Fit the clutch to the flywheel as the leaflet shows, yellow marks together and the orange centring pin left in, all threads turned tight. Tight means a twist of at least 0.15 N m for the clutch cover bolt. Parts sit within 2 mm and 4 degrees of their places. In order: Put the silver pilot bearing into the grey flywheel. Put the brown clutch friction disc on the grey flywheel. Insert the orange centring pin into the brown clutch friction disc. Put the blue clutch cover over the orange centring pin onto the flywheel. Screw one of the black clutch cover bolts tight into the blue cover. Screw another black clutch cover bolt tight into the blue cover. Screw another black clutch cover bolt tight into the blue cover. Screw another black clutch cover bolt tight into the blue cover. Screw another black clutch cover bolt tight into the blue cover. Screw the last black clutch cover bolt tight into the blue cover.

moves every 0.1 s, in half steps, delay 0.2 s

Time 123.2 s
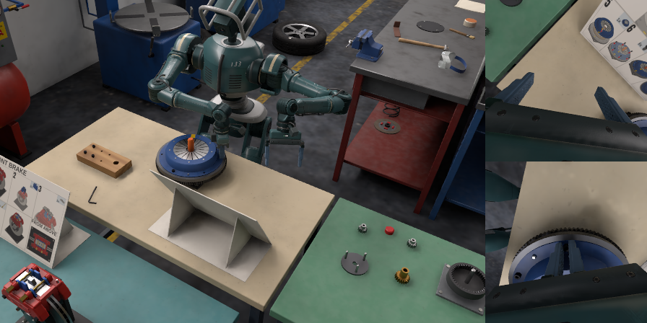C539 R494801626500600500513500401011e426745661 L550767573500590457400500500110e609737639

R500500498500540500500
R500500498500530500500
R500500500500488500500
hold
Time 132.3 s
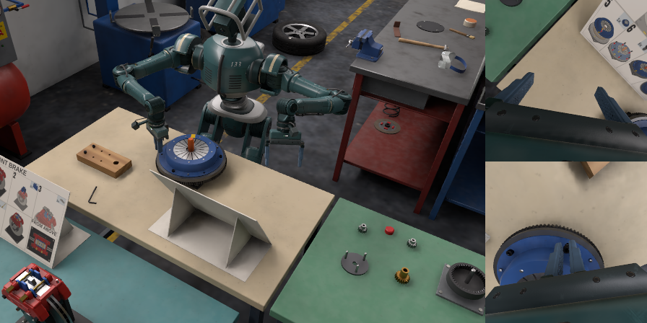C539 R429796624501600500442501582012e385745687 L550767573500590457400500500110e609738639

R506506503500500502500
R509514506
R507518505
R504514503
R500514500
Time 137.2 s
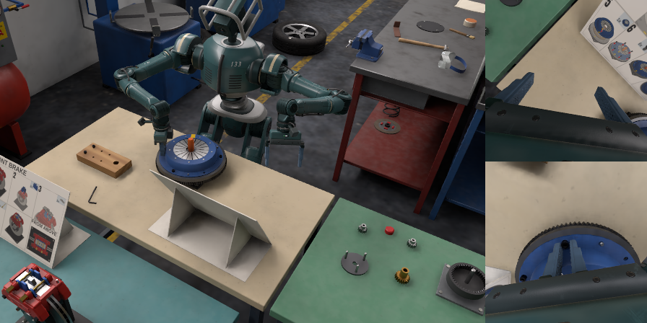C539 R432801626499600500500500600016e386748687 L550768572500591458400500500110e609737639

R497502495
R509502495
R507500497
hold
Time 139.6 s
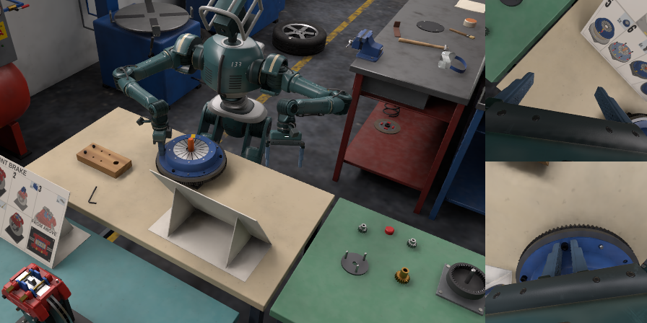C539 R430801626500600498499502600017e384748688 L551768572500591458400500500110e609737639

R536502490
R535500506
R515500521
R486500522
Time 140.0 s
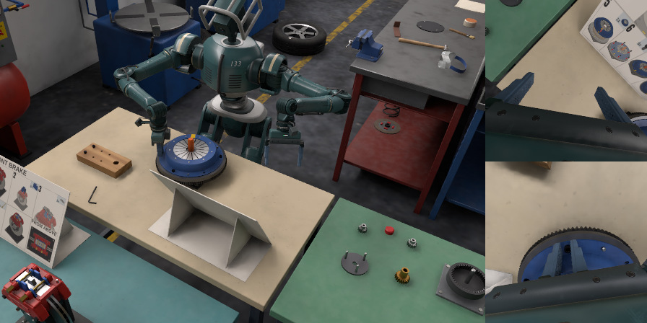C539 R431801625499600501499499600016e387748686 L550767573500590457400500500110e609737639

R469500513
R468500496
R487502481
R518502481
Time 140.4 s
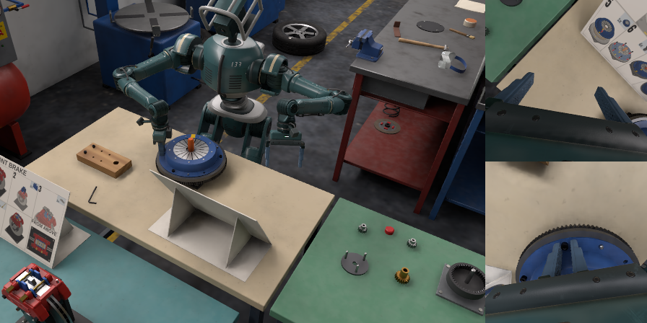C539 R430801626500600498499502600017e384748688 L551768572500591458400500500110e609737639

R538500490
R535500506
R515500521
R486500522
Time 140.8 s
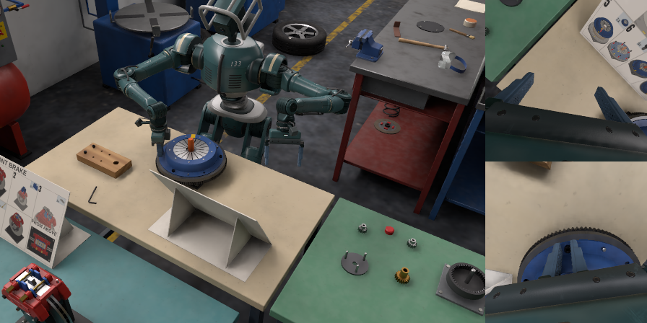C539 R431801625499600501500499600016e387748686 L550767573500590457400500500110e609737639

R469500513
R470500497
R485502481
R516502480
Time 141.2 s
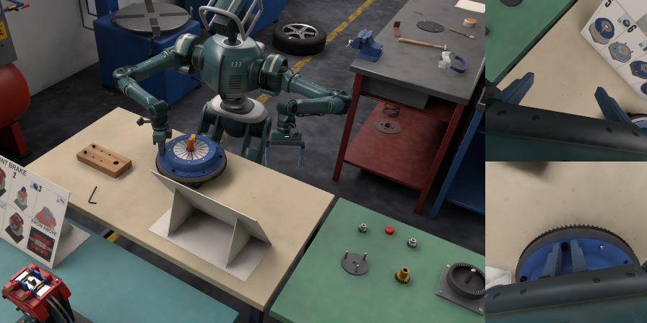C539 R430801626500600498499502600017e385748688 L551768572500591458400500500110e609737639

R537500488
R535500506
R515498521
R486500522
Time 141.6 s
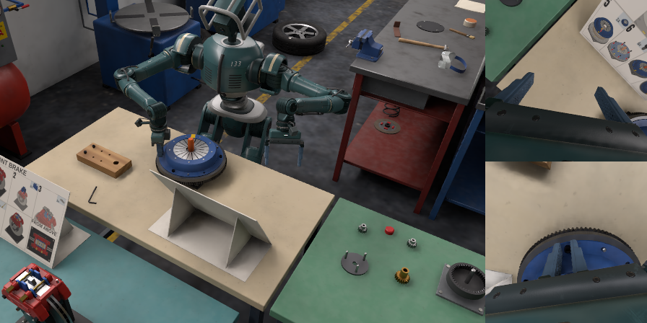C539 R431802625499600501499499600017e387748686 L550767573500590457400500500110e609737639

R469500513
R468500496
R483502481
R514500480
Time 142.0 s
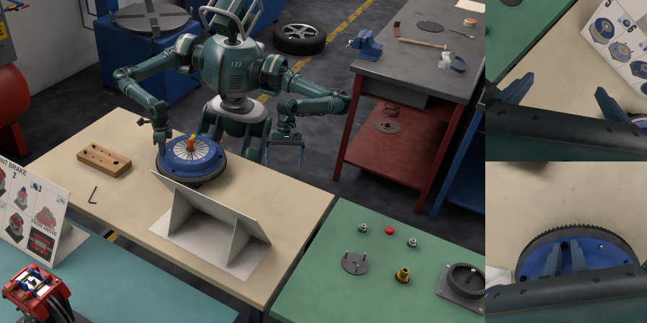C539 R431801626500600498499502600017e385748688 L551768572500591458400500500110e609737639

R536500490
R535500506
R519498522
R486500522e480492523
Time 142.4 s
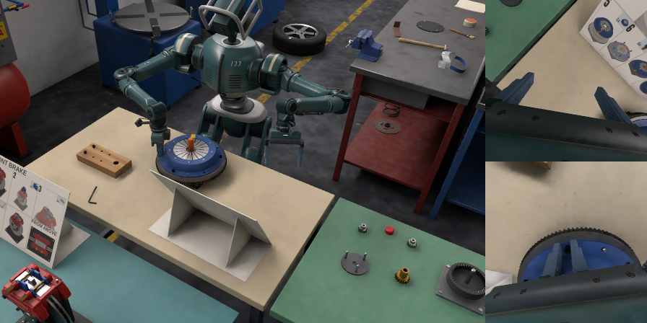C539 R430802625499600501500499600016e387748686 L550767573500590457400500500110e609737639

R471500515500498500500
R477498504504484501500
R497498493504464501500
R505496495504444501500
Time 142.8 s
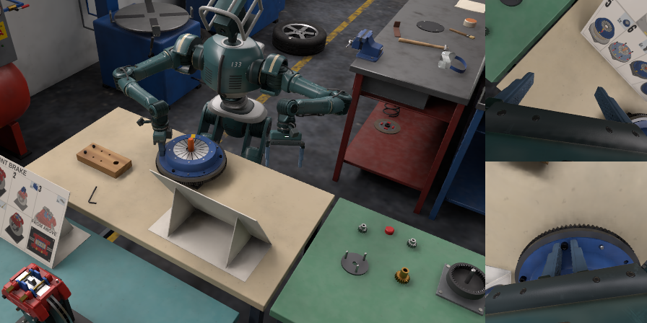C539 R430801626500600498499502600017e384747688 L551768572500591458400500500110e609737639

R505496497502436502500
R500498498500446502500
R500500498500462500500
R498500500500480500500
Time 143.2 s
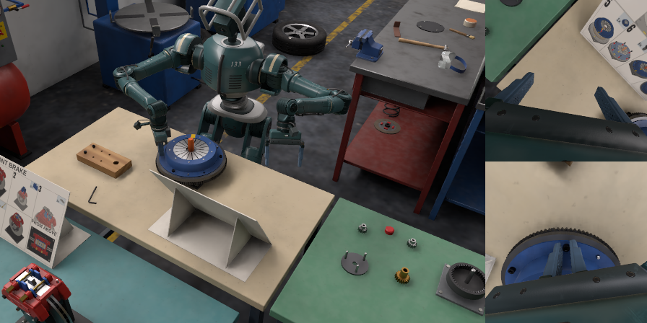C539 R430801626500600500464500593015e386747687 L551767573500590457400500500110e609737639

R500500500
hold
hold
R500500500500500500485
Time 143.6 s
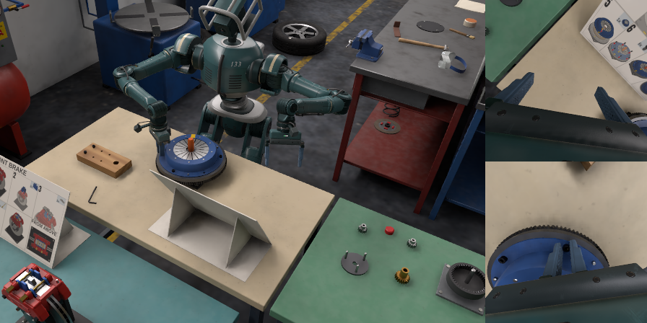C539 R430801626499600500448500586015e386746687 L550767573500590457400500500110e609737639

hold
hold
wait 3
R500500500500518500500
R500500502500534500500
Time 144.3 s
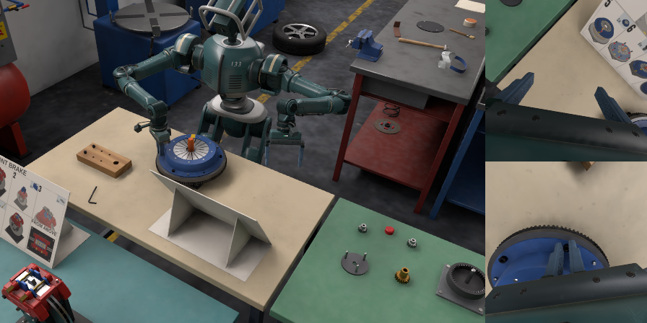C539 R430801625499600500448500585011e386746687 L551767572500590457400500500110e609737639

R500500502500542500500
R500500502500540498500
R500500500500490500500
hold
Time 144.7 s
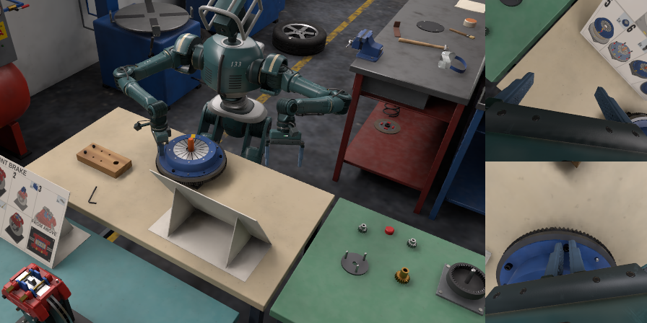C539 R430801626499600500465500594012e386747687 L551767572500590457400500500110e609737639

hold
hold
hold
R500500500500486500500
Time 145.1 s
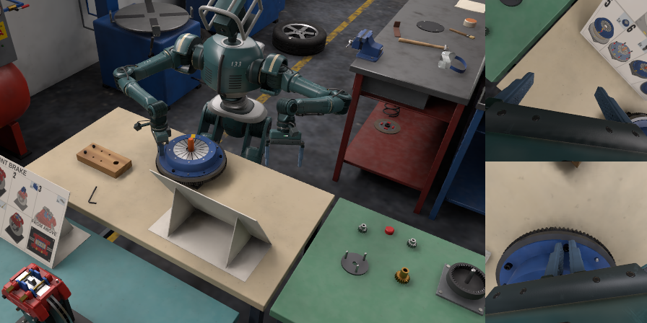C539 R430801626499600500461500592011e386747687 L551767573500590457400500500110e609737639

R500498500500472498500
R500498500500464498500
R500498500500468500500
R500498500500492500500
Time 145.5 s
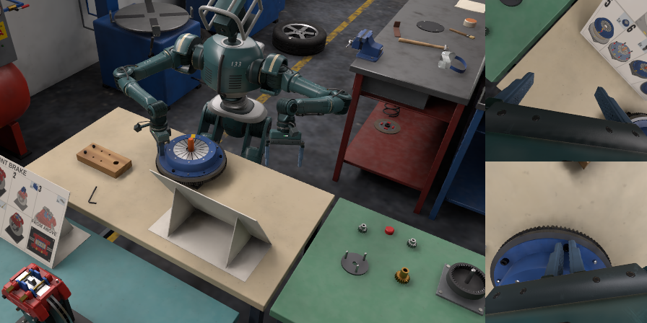C539 R430801625500600500449500586011e386747687 L551768572500590457400500500110e609737639

R500498502500518500500
R500498502500532502500
R500498502500534500500
R500498502500534500500
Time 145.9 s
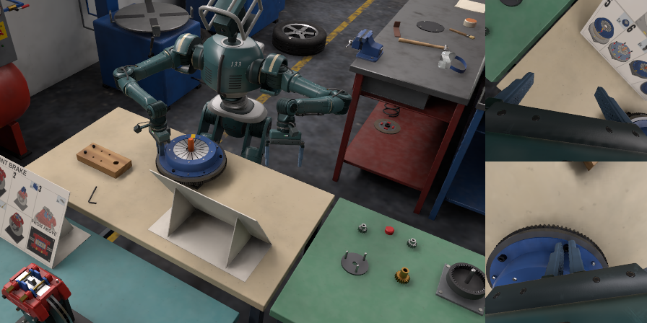C539 R430801625500600500448500586011e386747687 L551767572500590457400500500110e609737639

R500498502500530500500
R500498502500520500500
hold
hold
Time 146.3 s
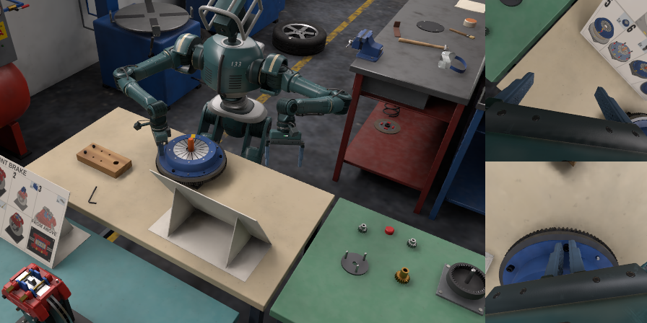C539 R430801626500600500467500595011e386747687 L551768572500590457400500500110e609737639

R500498502500500500514
hold
hold
hold
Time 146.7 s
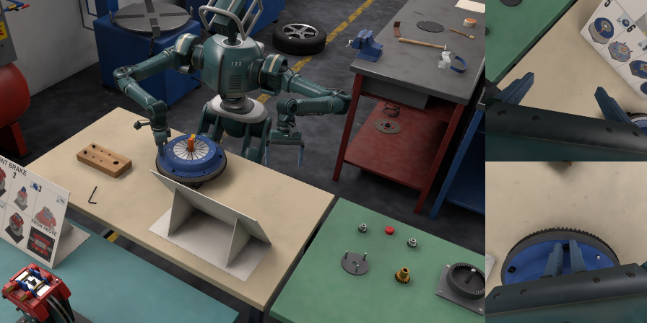C539 R430801626500600500469500595018e385747687 L551767572500590457400500500110e609737639

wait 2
R496498499
R483478503500492500500
R464460508500484500500
R441466514500474500500
